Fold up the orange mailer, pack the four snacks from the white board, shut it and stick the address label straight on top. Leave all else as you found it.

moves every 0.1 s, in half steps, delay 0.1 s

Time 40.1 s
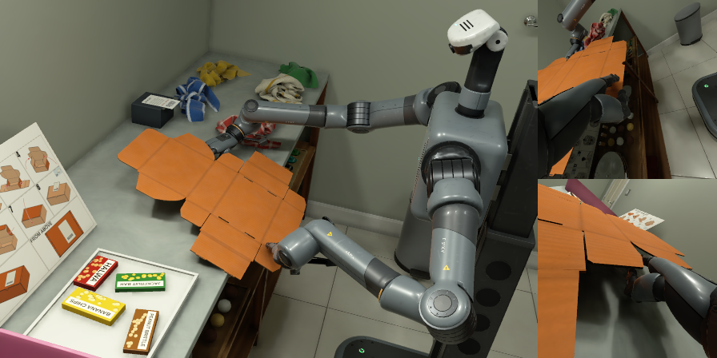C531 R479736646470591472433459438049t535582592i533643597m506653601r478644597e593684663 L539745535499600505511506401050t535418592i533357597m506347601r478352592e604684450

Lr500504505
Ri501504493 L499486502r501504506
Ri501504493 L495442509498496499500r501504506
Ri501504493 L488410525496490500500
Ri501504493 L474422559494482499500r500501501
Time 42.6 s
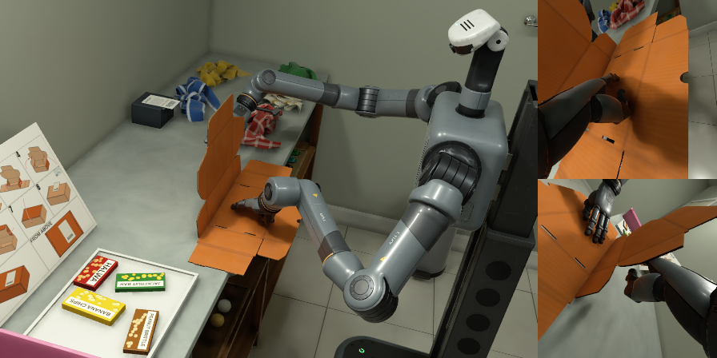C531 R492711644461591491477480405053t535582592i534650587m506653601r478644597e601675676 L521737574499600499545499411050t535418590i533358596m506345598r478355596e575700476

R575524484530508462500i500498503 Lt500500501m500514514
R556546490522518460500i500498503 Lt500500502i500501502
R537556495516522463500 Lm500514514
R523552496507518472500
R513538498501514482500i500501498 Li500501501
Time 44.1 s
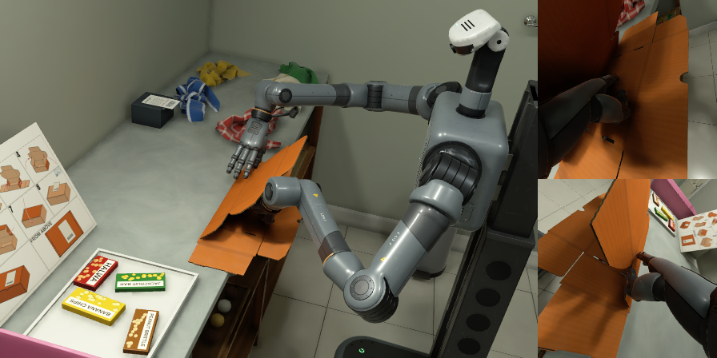C531 R513721641500599514462513409051t536582594i534646592m506653601r478644597e605672680 L521737574499600499546499411051t535418591i533357596m506345598r478355596e575700476

R455504548497526489500t499489511
R462510543498518495500t499492506 Lt500500501
R484506521t500500498 Li500502502m500513513
Ri500499501 Li500501501m500512513
R499500502502500501500t502501498 Li500501500m500512512
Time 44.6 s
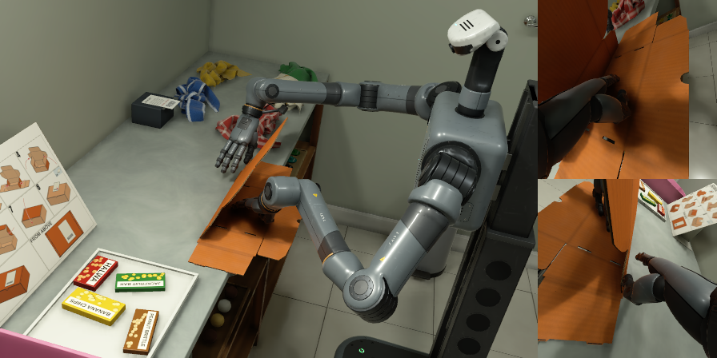C531 R507722648507599511450513414058t534573602i533643596m506653601r478644597e600672677 L521737574499600499545499411050t535418592i533358597m506345599r478356597e575700476

Rt503501499 Lm500511512r500499500
Rt503500500 Li500501500m500512513
L500500500500500500500i500499500
R500502500 L499500502i500500501r500501501
R500500500500500500500t499500501 Lt500500499m500512511
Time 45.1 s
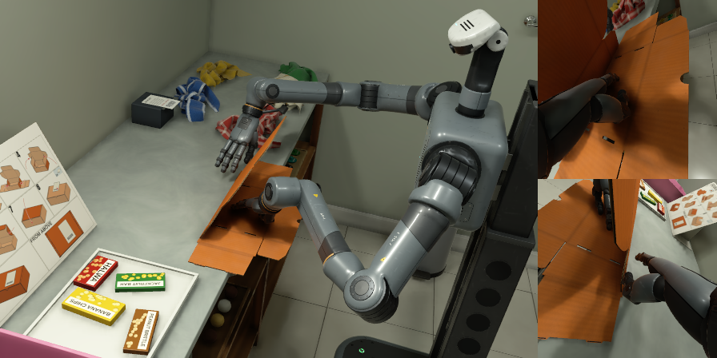C531 R507722648507599512450514415056t537575599i533643597m506653601r478644597e600672677 L521737574498600501546502411049t535418592i533357596m506348602r478355597e576700476

Rt497500501 Lm500507506
Rt496500501 L500510496m500503502
Rt496499501 Lm500498498
R496506507 L501514494492500493500m500495495
R486516526501502498500t500499500 L505526491485502490500m500494494
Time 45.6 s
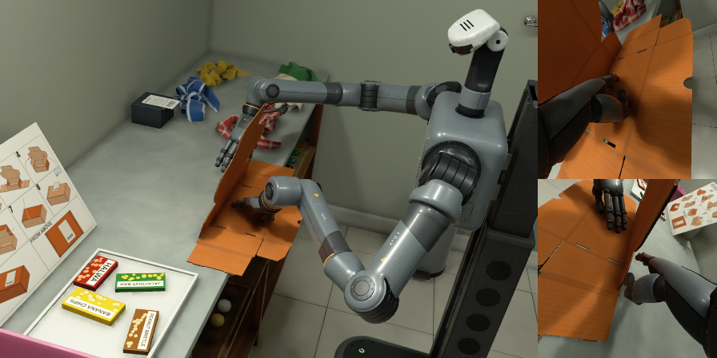C531 R507722648507599512450514415055t533576599i533643597m506653601r478644597e601671677 L520736575498600501545502411048t535418591i533358597m506350604r478356597e576700476

R477524549501506498500t504499500 L505532491482502488500m500496494
R482524574504504497500t507499499 L504530493484502487500m500501502
R497518580505502498500t507499499 Li499504504m500504505r500503503
R526498548503504499500t502500500 Lt500500501i499506507r501504505
R551482507501506498500t498500500 Lt501502506i499509509m500508510r501506507
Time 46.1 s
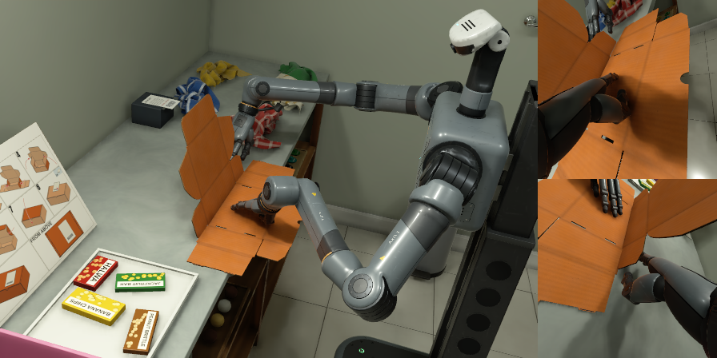C531 R504727662509599514448517416057t539574599i533643597m506653601r478644597e597671675 L521738573501600497545496411054t535418591i534354593m506340593r478353593e574700476

R556478476500506500500t496500500 Li499512512m500513515r501509510
R552482460500506500500 Lt501503506m500513515r501510510
R541486450501508498500i500501499 Lt501505507i499508509m500514515r501510510
R535490441501508498500e530492516 Lt501506507i499505506
R527494435498506499500 Li499505506m500512513r501507507
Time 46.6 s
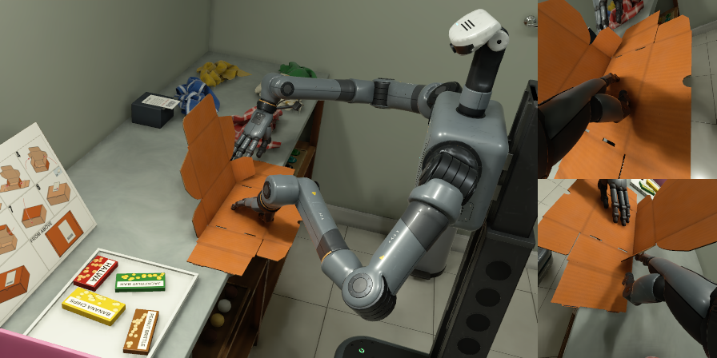C531 R518721657510598514442517420057t536574599i533642597m506653601r478644597e612671685 L520737574500600498545498411050t536419595i533359598m506345598r478357598e574700477

R520498431498506499500 L507534488
R511504431498506499500i500501498
R504510431500506500500i500500499 L507534488483500489500
R495514435500506500500i500500501m500501500
R485518444m500500501
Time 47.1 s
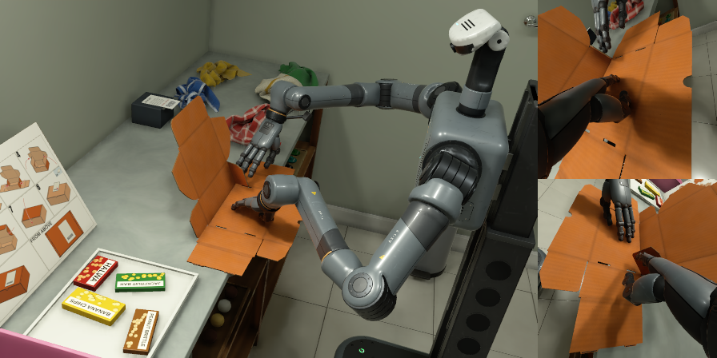C531 R524721639511599513437517425056t535574599i533643595m506651602r478644597e614672685 L520737574500600498545498411051t536420596i533359599m506345599r478358599e574699477

R478522453500502500500
R477520467500504500500m500501500r500500499
R486512483
R495504497r500501498 L508534490
Rm500502497
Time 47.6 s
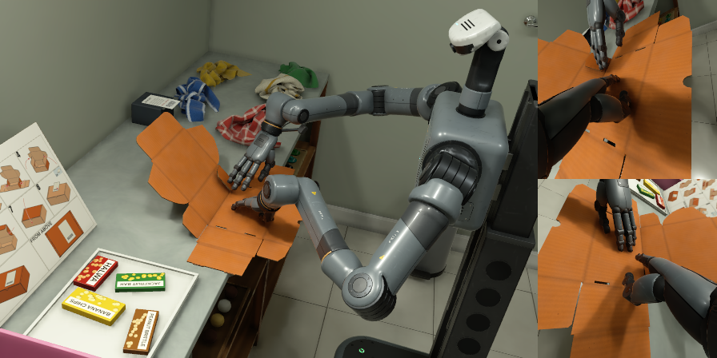C531 R520725628511599513434517427057t535574599i533643597m506653602r478644597e609676681 L520737574500600498545498411051t536420596i533359599m506345599r478358599e574699477

Rm500503496r500502498
Rr500501500 L507536488
Rm500504495r500499503
Rm500503496
R497502501501500498500r500496504
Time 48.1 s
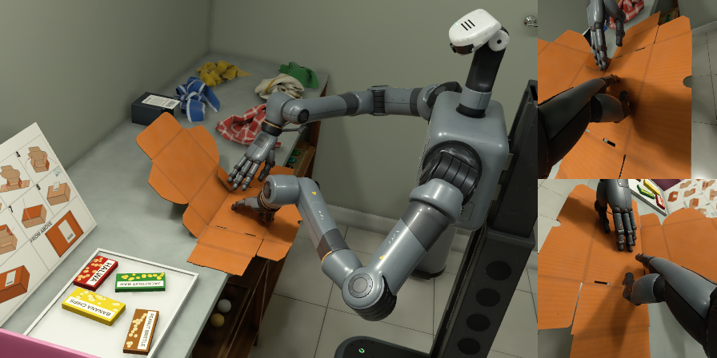C531 R520725628511599513434517427057t535574599i533643597m506653602r478645596e609676681 L520737574500600498545498411051t536420596i533359599m506345599r478358599e574700477

Rm500499501r500503497
Rm500498502r499505493
Rr499505493
Rm500499501r499505493
R494504499r499505493
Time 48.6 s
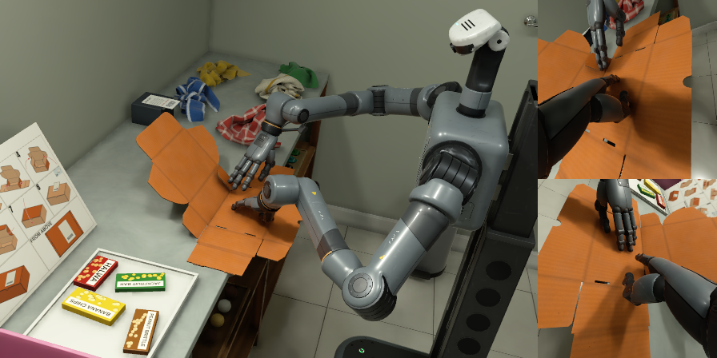C531 R520725628511598513434517427057t535574599i533643597m506653601r478644598e609676681 L520737574500600498545498411051t536420596i533359599m506345599r478358599e574700477

hold
R494504499r499505493
Rr499505493
Rr499504493
Rr500503494
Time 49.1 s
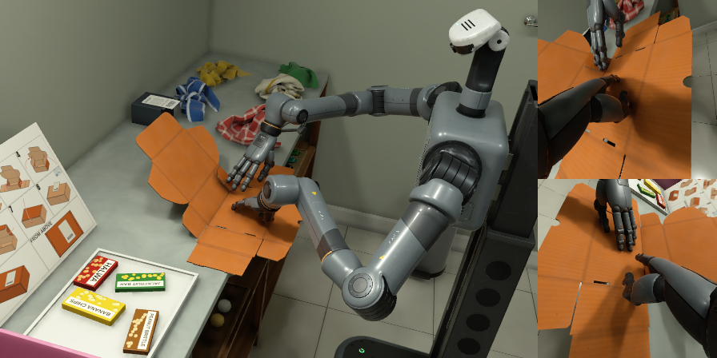C531 R520725628511598513434517427057t535574599i533643597m506653601r478649590e608676680 L520737574500600498545498411051t536420596i533359599m506345599r478358599e574700477

R497502501
R506492522500498500500
R517478553500496500500
R512476577498494499500r500503495
R501484590499492497500r500499501 L507534488
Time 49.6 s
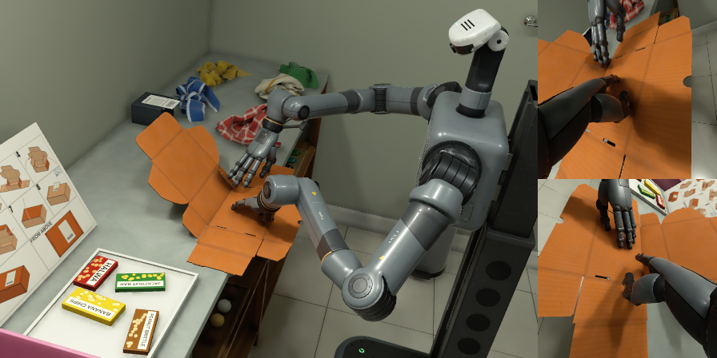C531 R522723633511599513435517426057t535574599i533643597m506653601r477650589e611674683 L520737574500600498545498411051t536420596i533359599m506345599r478358599e574700477

R506498588498492499500r500497504 L509514491483502489500
R525510575496492503500r500496505 L514484492483504489500
R561520547493494505500e578486529 L501470494484516491500t499502502i500496496m500502503r500496495
R599524516489496508500e605476533 L479470497485532494500t499500499i501492491r499491490
R618530497485498510500 L462478499485540494500i501495494m500495494r499493492
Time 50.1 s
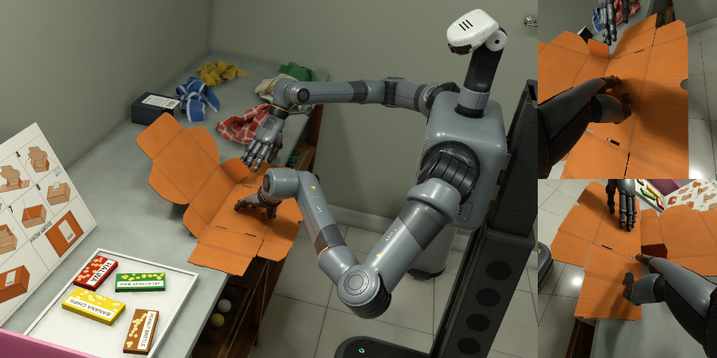C531 R528723653508599510441513421057t535574599i533643597m506653601r478645597e623670689 L521733573503600493540492409051t536424600i533361602m506351606r479362603e571697477

R586524493489500508500 L467488498489530496500i500499498m500498497r500499499
R537512495 L483496498496514498500i500501501
R504504497498500499500 Li500501501r500501502
L498502499500500500500
R500500500 L500502500
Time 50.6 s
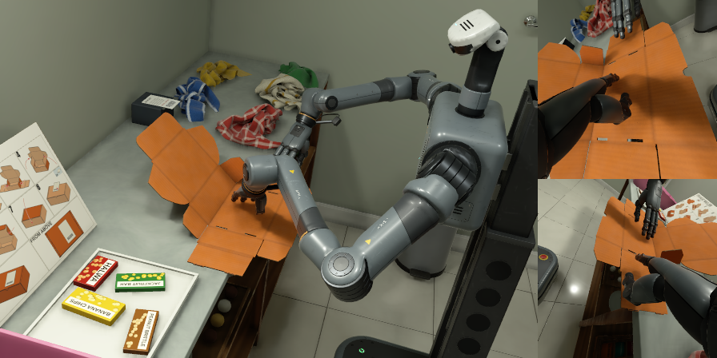C531 R546728652502600503441504420057t535574599i533643597m506653601r478644598e642665693 L515730573503599486520485403055t535423599i533357596m506347601r478355596e562692481

hold
R504500500 L500498500
R524506497496500503500 L493494501502508501500
R550514496492500507500 L483488502501516503500
R580530496482498513500 L470486501498528504500
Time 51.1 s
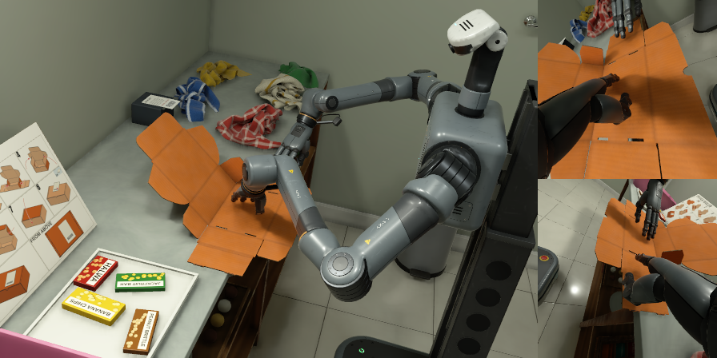C531 R548728652502600502441503420057t535574599i533643597m506653601r478644598e644664693 L514729573503599486518486403055t535423599i533357596m506347601r478355597e562691481

R601546494473496520500 L460488498493538501500
R610556492468496521500 L454492497491542500500
R605558492467496523500e576486482 L454492497491540500500
R569538495478498515500e552506485 L469496499494528499500
R528514499490498506500e522508494 L488498500
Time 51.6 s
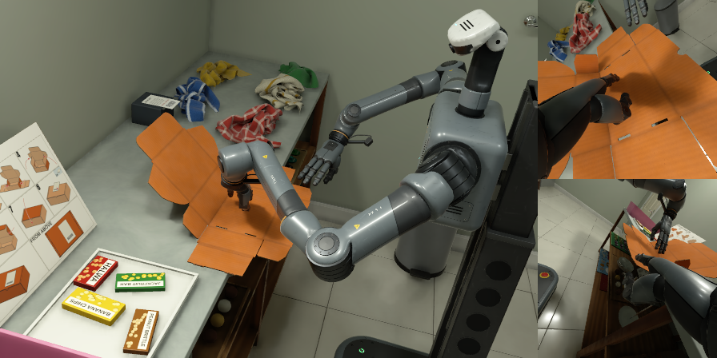C531 R573740650485596478445474421057t535574599i533643597m506653601r478644598e666654691 L503726572497598481485480403055t535423599i533357596m506347601r478355597e552685490

R505502498497498501500e501506498
L499500497
hold
hold
hold
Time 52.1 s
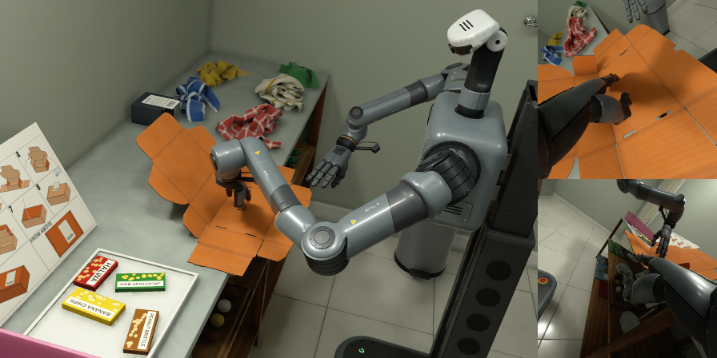C531 R576741649482595475446469422057t535574599i533643597m506653601r478644598e669655690 L502726572496598480480480404055t535423599i533357596m506347601r478355597e551684491

hold
R503498499
hold
R502500501
hold
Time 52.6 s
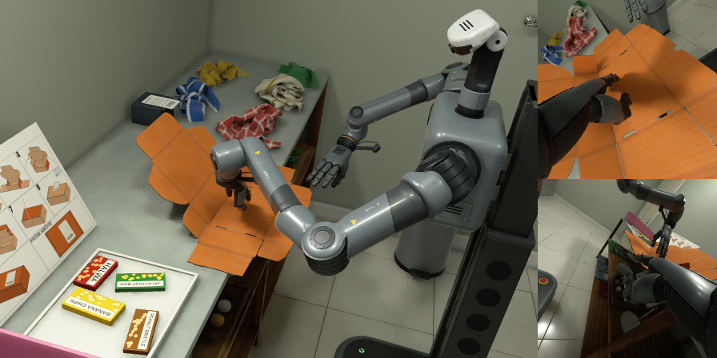C531 R577741650482595475446469422057t535574599i533643597m506653601r478644598e669655690 L502726572496598480480480404055t535423599i533357596m506347601r478355597e551684491

hold
R505544478489500508500 L500520500
R506582448479500513500 L501540498
R493564414485500510500 L503548499
R478518392e472532501 L502544501
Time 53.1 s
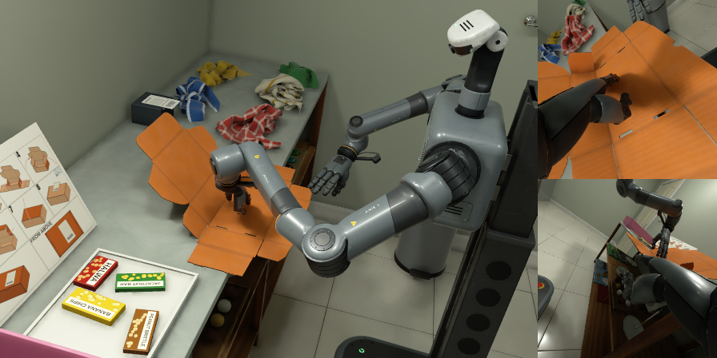C531 R577750644478592467448460425057t535574599i533643597m506653601r478644598e671668687 L502730572496598480480480404055t535423599i533357596m506347601r478355597e552685491

R474484394e456492517 L501536498m500503504
R477466414504502497500e448468524 L501528498m500508510
R480448450510502494500r499504494e446438527 Li500502502m500510512r500502502
R480432478514500492500r499505493e454422525 Li500503504m500512514r500502501
R475426491518500487500r499505493e464434516 L502520501i499504505m500514515
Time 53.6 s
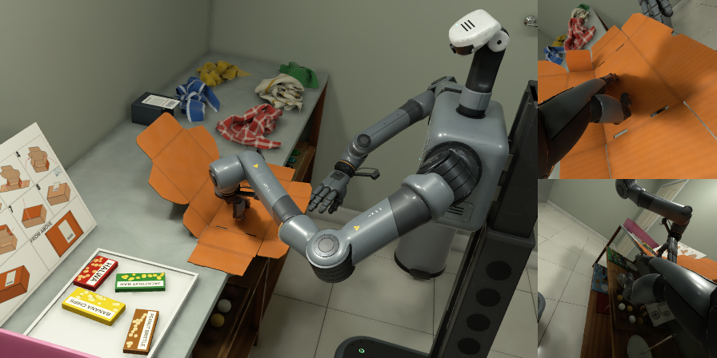C531 R572746620479593469447462424057t535574599i533643597m506653601r478643598e660665691 L502734572496599486480485403057t535423599i533356595m506343595r478355596e554687490

R467428498522500485500e472458510 Li499505506m500514515r500501500
R455432507524500486500 L503524499r500499500
R446438518525498484500 Li500504504
R439450523525494484500 Li500501501
R431460526525494484500r499505493 Li500499498
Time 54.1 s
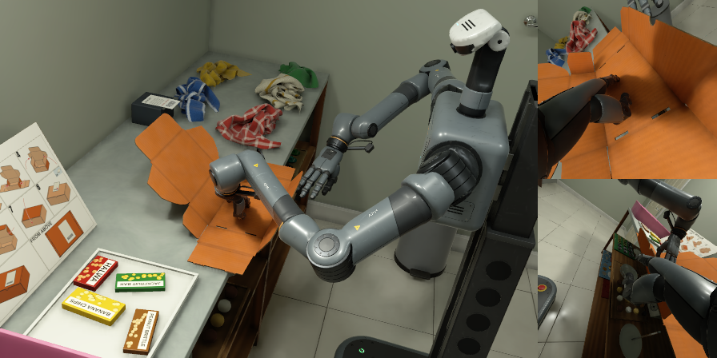C531 R565728621492599488445486418057t535574599i533643597m506653601r478643599e650656694 L502733573496599487480487403054t535423599i533359599m506345599r478355597e554687490

R427474528524494486500r499505493 Li500498496
R432486529521492487500 L500524496i500497495m500511512
R444502526515494490500 Li500498497
R461514524508500493500r499505493 L502522496i500500501m500511512
R479514518r499505493 Lm500512513
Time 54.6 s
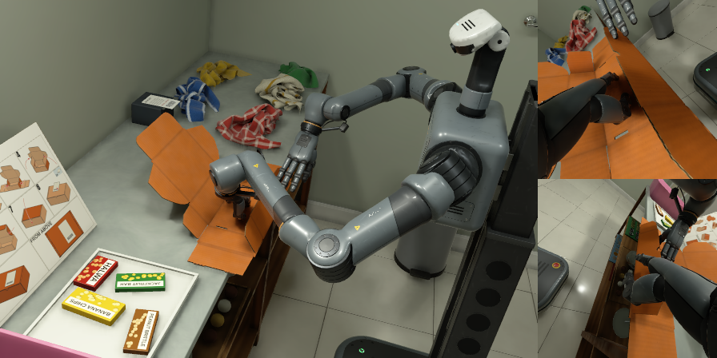C531 R549723628504600509452510413057t535574599i533643597m506653601r478644598e632663692 L502734572496599487480486403056t535423599i533356594m506344598r478356597e554688490

Rr499505493 Lm500514514
Rr499505493
Rr499505493
Rr499504493 Lm500513513
Rr500503494 Lm500511512
